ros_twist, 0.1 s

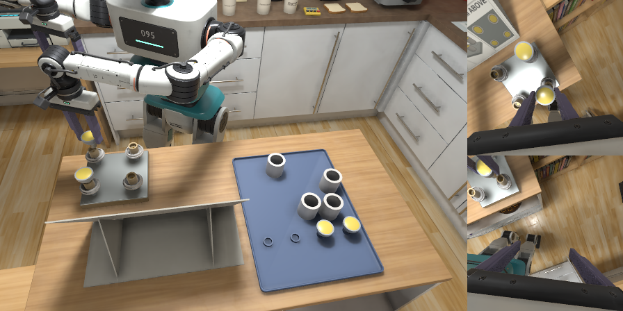R 259 -260 232, 0 0 -100, 0 -100 0, 128. L 457 -52 151, 0 1 -100, 14 -99 -1, 48. Base. Camera 928 560 837, -63 -20 -75, -35 93 5

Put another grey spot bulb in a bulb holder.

right_twist: {linear: {x: 0.000, y: 0.000, z: 0.000}, angular: {x: 0.00, y: 0.00, z: 0.00}}
right_gripper: {position: 0.128}
left_twist: {linear: {x: 0.004, y: -0.012, z: 0.000}, angular: {x: 0.00, y: 0.00, z: 0.00}}
left_gripper: {position: 0.038}
cmd_vel: {linear: {x: 0.000, y: 0.000}, angular: {z: 0.00}}
